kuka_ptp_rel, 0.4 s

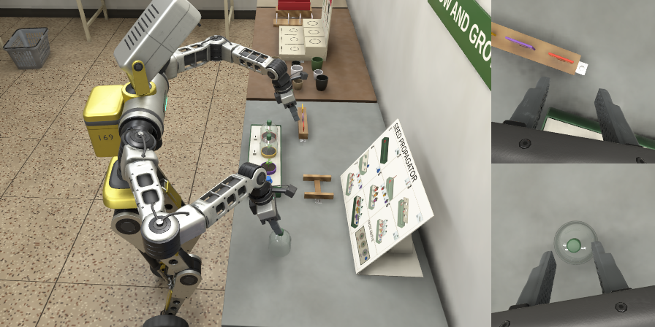R joints 70 76 -73 121 -110 76 48, 428 -324 115, 35 -1 -94, -4 -100 0, 42. L joints 84 44 -85 91 69 -76 -132, 568 219 125, 38 -1 -93, 0 -100 1, 53. Torso joints 425. Base. Camera 292 -1135 1065, 4 75 -66, 100 -7 -2

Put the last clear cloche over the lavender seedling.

R: PTP_REL {A1 -2.42, A2 -1.67, A3 -1.34, A4 -2.52, A5 -2.73, A6 -2.90, A7 0.01}
